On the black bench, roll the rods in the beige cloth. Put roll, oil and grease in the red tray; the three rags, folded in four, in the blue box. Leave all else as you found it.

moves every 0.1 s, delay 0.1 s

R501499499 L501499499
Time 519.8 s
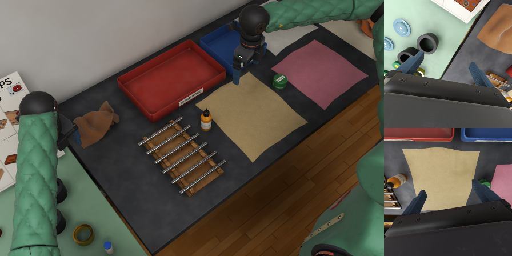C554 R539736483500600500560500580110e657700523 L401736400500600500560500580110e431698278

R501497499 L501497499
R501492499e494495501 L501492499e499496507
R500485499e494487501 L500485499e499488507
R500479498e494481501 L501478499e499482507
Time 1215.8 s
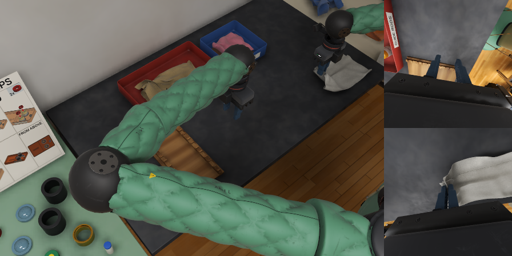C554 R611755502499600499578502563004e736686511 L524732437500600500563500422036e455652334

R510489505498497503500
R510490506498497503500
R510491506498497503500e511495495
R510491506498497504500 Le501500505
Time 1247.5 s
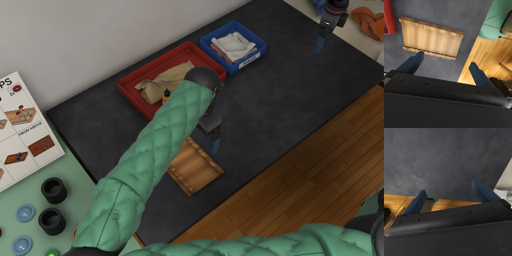C554 R606725509500600500552500586110e732678513 L499722407500600500563500422110e454655290

hold
hold
hold
hold
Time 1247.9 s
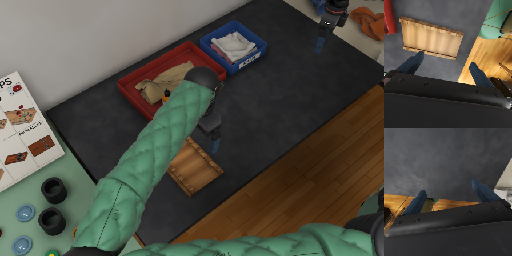C554 R606725509500600500552500586110e732678513 L499722407500600500563500422110e454655290

done
